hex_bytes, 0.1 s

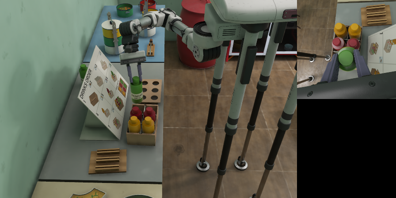R -83 811 1080, 12 82 -56, -98 0 -22, 31. Base. Camera 1065, -2 65 76, 100 3 0

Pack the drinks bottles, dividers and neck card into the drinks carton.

7A17FF88C800800800CCE800800800
